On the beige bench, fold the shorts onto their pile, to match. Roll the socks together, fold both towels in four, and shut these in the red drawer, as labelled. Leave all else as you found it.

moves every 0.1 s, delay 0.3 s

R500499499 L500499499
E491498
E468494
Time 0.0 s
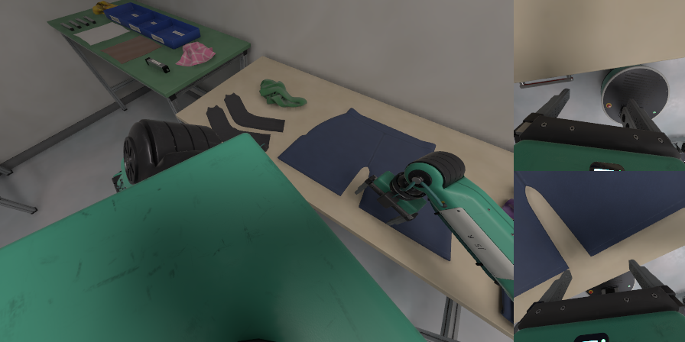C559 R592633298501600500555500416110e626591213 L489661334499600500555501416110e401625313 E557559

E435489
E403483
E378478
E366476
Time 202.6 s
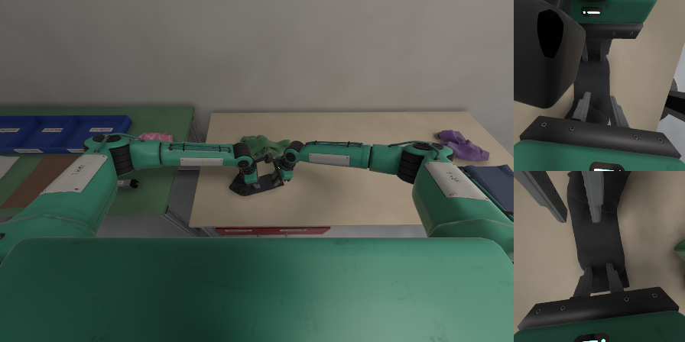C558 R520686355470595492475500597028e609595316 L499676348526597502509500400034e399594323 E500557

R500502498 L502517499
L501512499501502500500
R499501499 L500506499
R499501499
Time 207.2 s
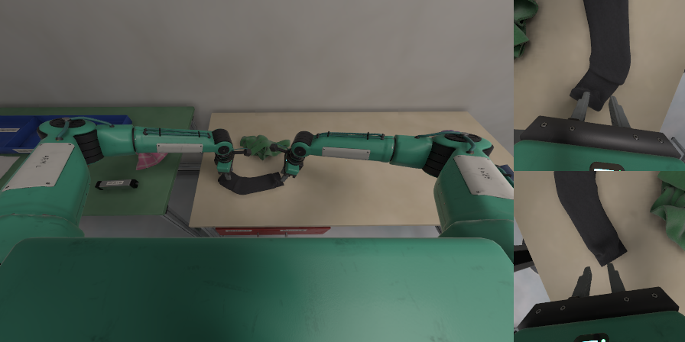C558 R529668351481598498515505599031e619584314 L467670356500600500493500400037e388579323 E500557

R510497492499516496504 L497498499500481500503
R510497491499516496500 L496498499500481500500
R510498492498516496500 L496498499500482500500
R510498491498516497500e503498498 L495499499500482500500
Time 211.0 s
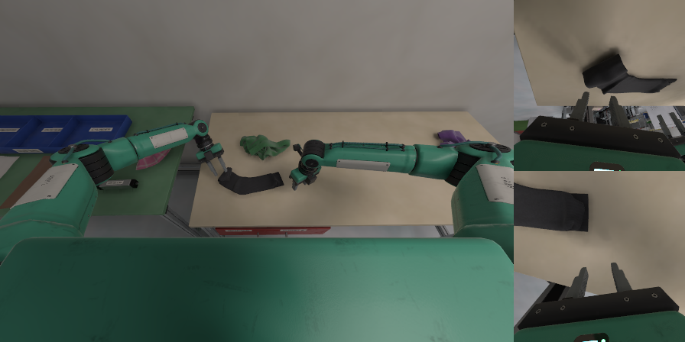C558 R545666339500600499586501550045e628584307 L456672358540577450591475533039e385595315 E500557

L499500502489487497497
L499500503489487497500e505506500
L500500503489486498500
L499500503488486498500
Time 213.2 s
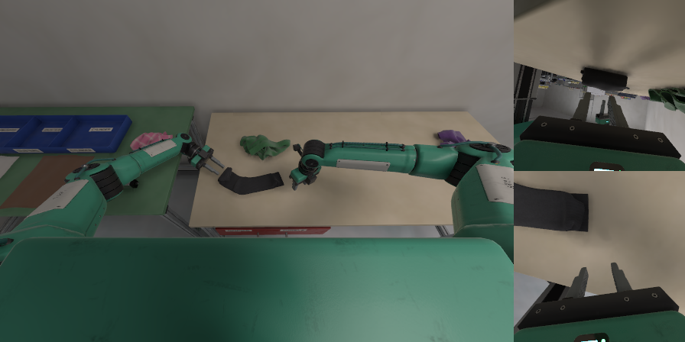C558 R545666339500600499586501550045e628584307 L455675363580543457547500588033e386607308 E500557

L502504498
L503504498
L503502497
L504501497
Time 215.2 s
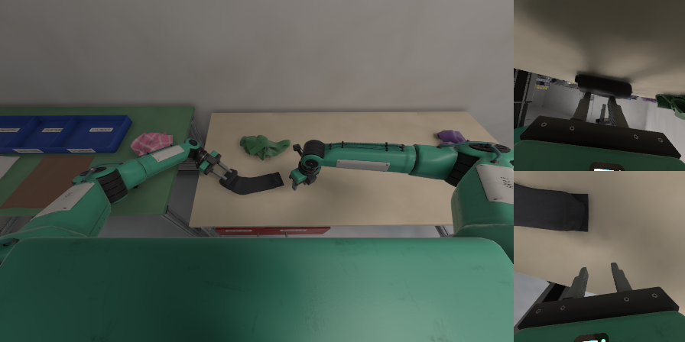C558 R545666339500600499586501550045e628584307 L464680358580543457547500588033e388610307 E500557

L505501496
L505500497
L505500497
L505500496
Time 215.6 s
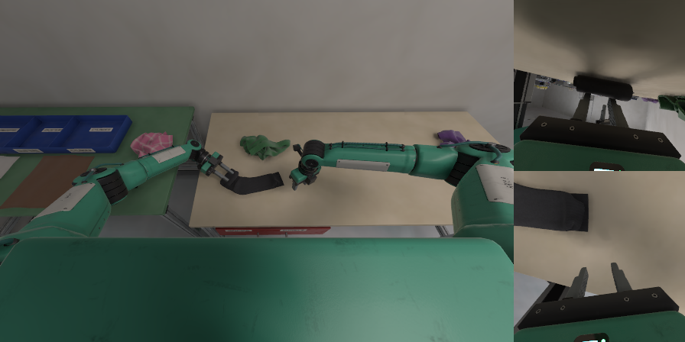C558 R545666339500600499586501550045e628584307 L466680357580543457547500588033e388611307 E500557

L505500496
L504499497
L505499496
L505500496
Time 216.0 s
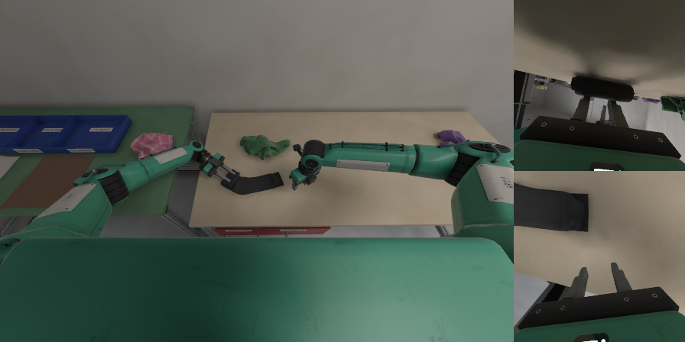C558 R545666339500600499586501550045e628584307 L468681356580543457547500588033e389611307 E500557

L505501496
L505500497
L505500497
L505500496
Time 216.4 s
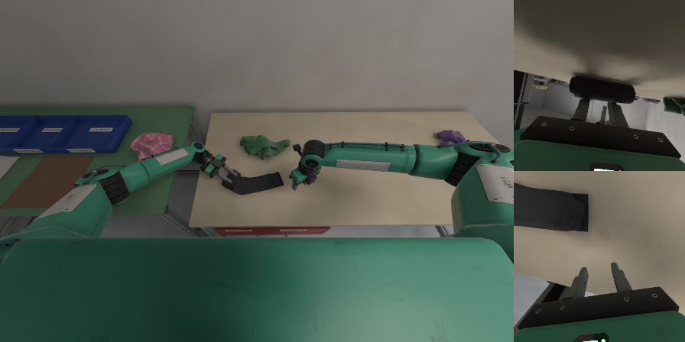C558 R545666339500600499586501550045e628584307 L470681355580543457547500588033e389612306 E500557

L505500496
L504500496
L504500496
L504500496
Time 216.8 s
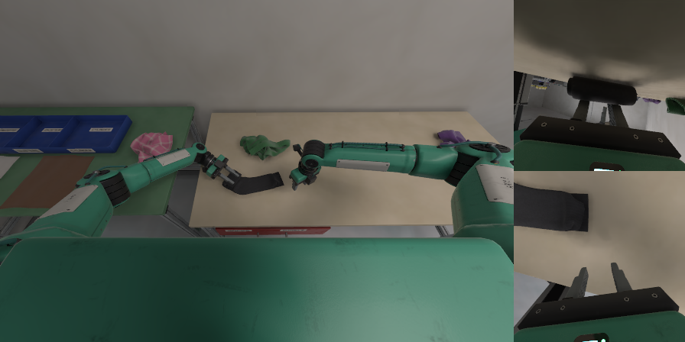C558 R545666339500600499586501550045e628584307 L472682354580543457547500588033e389612306 E500557

L503500497
hold
hold
L500492499
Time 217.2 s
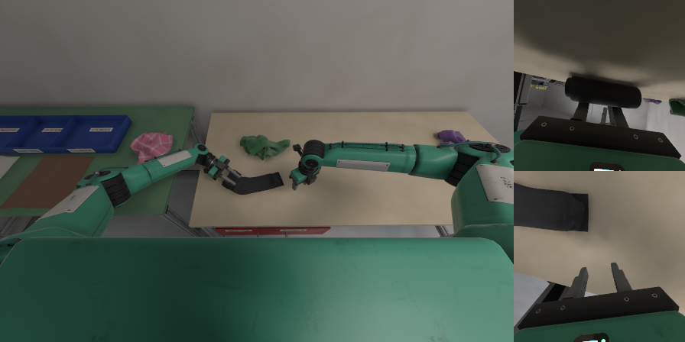C558 R545666339500600499586501550045e628584307 L474682353580543457547500588033e390613306 E500557

L499485500
L496483502500499500500
L491485504e493492502
L482488509500498499500e493491502
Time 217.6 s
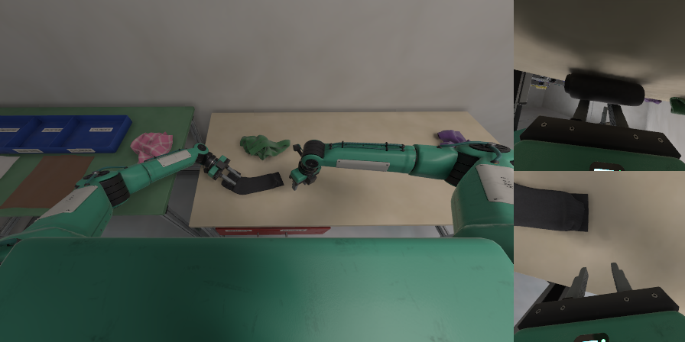C558 R545666339500600499586501550045e628584307 L475680352580543457547500588033e389613306 E500557

L476491512500498499500
L476495512500498500500
L482498509500499500500
L491499504
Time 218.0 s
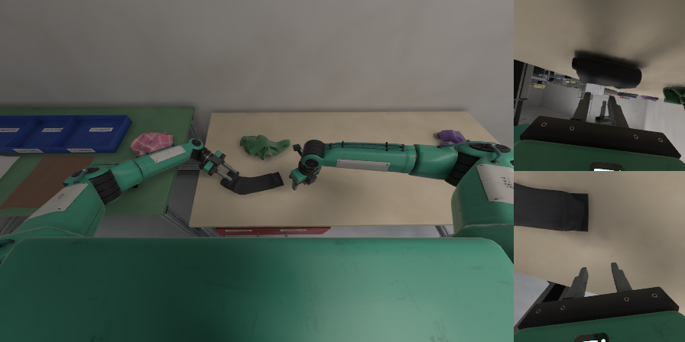C558 R545666339500600499586501550045e628584307 L470675355581542459545500589033e385609306 E500557

hold
L500499499
hold
hold
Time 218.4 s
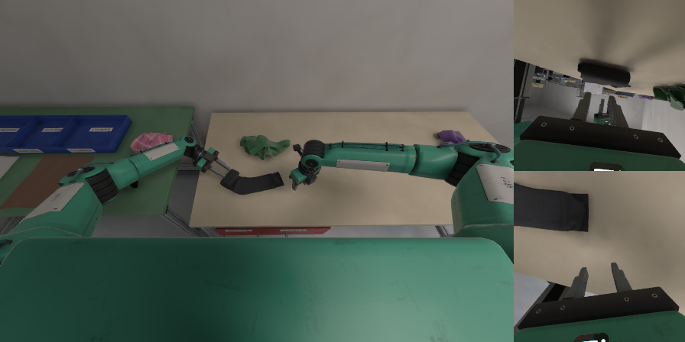C558 R545666339500600499586501550045e628584307 L462674359582542460544500590033e384608306 E500557

L500501499
L500503499
L501505499
L501505499
L502505498
L501504498
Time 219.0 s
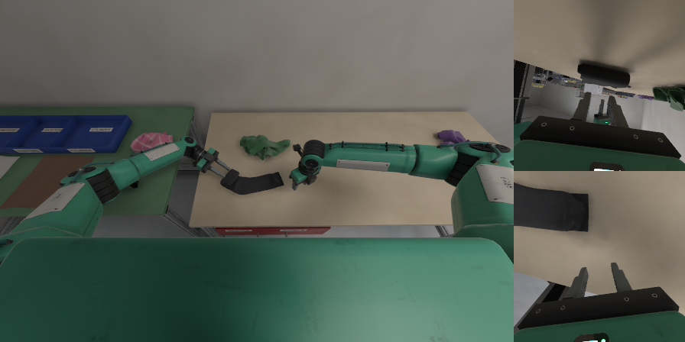C558 R545666339500600499586501550045e628584307 L462675359582542460544500590033e384608306 E500557

L501504498
L502505498
L503504498
L504502497500499500500
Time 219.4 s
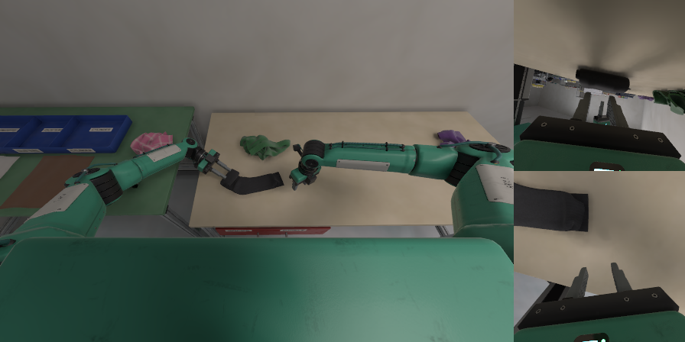C558 R545666339500600499586501550045e628584307 L463677359582542460544500590033e386609306 E500557

L504501497
L505500497500499500500
L506499497500498500500
L505499496
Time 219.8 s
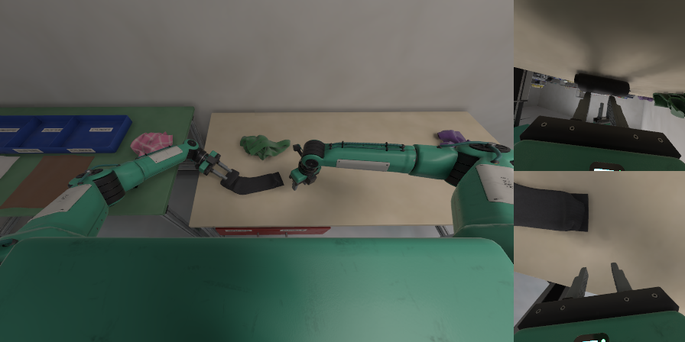C558 R545666339500600499586501550045e628584307 L464679358582542461543500590033e387611305 E500557

L504499496501498500500
L505499496500498500500
L505499497500498500500
L505499497500498500500
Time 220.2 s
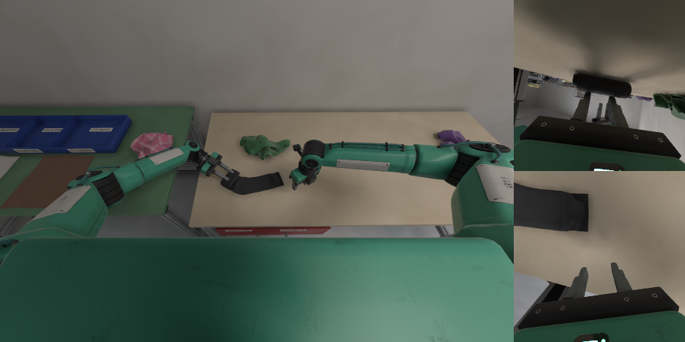C558 R545666339500600499586501550045e628584307 L466679357583542462541500591033e386611305 E500557

L505499497500498500500
L505499497500498500500
L505499497500498500500
L505500497500498500500
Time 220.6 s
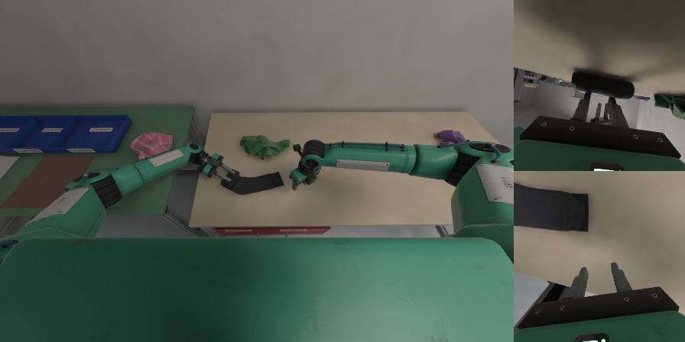C558 R545666339500600499586501550045e628584307 L468679356584542465539500592033e385612303 E500557

L505500497500498500500e500499501
L506500497500498500500
L506500498500498500500
L505500498500498500500
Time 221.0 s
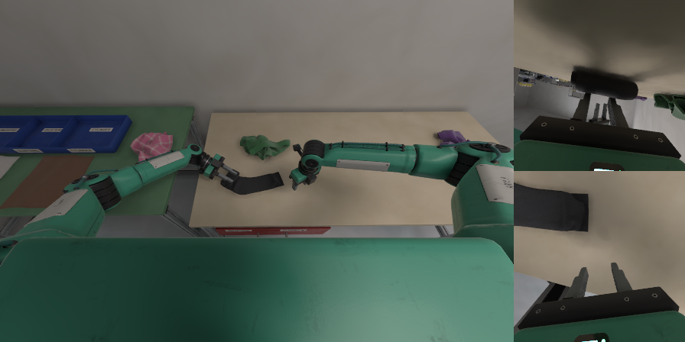C558 R545666339500600499586501550045e628584307 L471680356585542467536500593033e384612302 E500557

L505500498501498500500
L505500497500498500500
L505500497500497500500
L505500497
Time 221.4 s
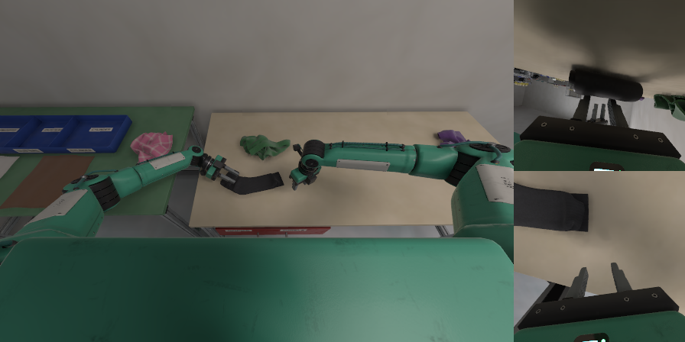C558 R545666339500600499586501550045e628584307 L473680355586542470533500594033e384612302 E500557

L505500498500498500500
L506500498500498500500
L506500498500498500500
L505500498500498500500
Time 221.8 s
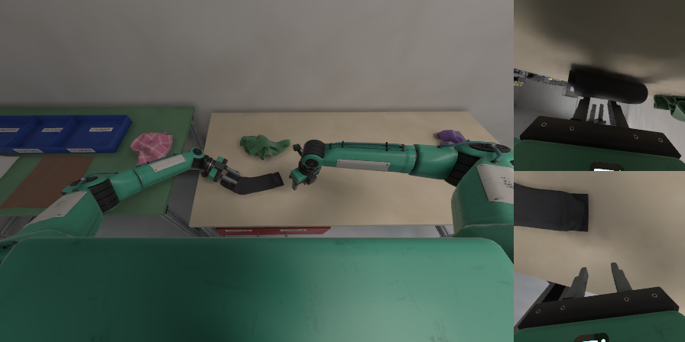C558 R545666339500600499586501550045e628584307 L475680354586542473530500595033e383613301 E500557

L505500498500498500500
L505500498500498500500
L505500498500498500500
L506500497500498500500
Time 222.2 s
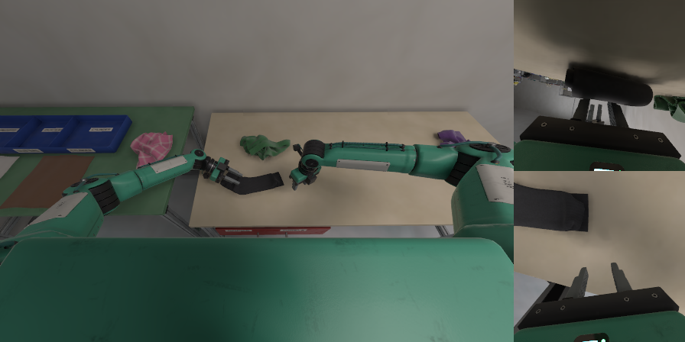C558 R545666339500600499586501550045e628584307 L478681354587542476527500596033e383614300 E500557

L506500498500498500500
L505500498500498500500
L505500498501498500500
L504500498501498500500
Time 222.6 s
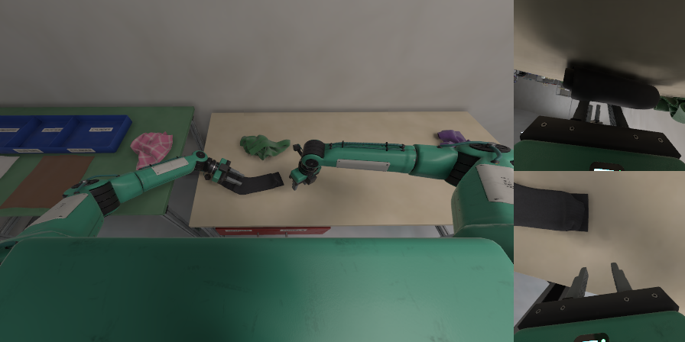C558 R545666339500600499586501550045e628584307 L480681353588542478524500597033e383614299 E500557

L502499499
hold
hold
hold
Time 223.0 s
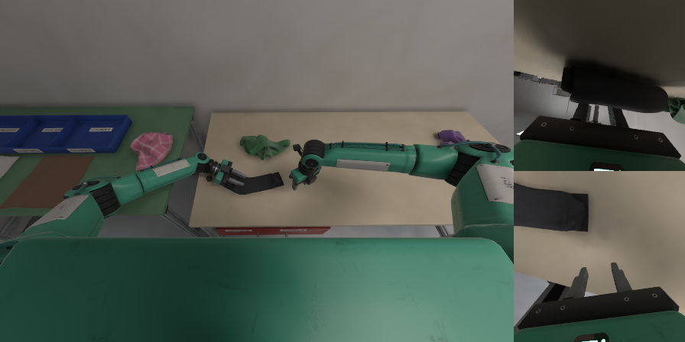C558 R545666339500600499586501550045e628584307 L483682353589542481521500598033e383615299 E500557

L497492500
L492486501
L485486503500502500500
L481488505500505500500
L477491506500508500500e501490510
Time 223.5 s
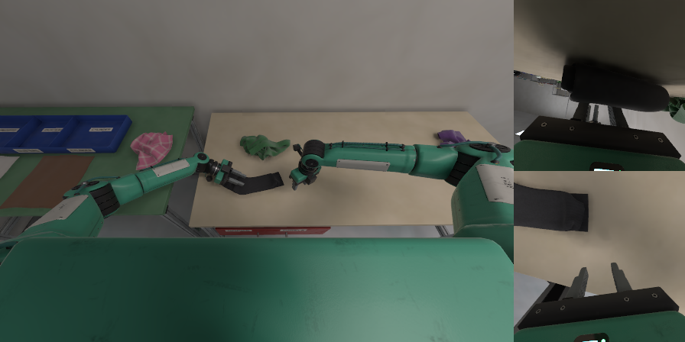C558 R545666339500600499586501550045e628584307 L482681353589542481521500598033e382615298 E500557

L474493507500509500500e503490511
L472495508500509500500e505493510
L471496508500508500500e506495510
L475498506500506500500e506496509
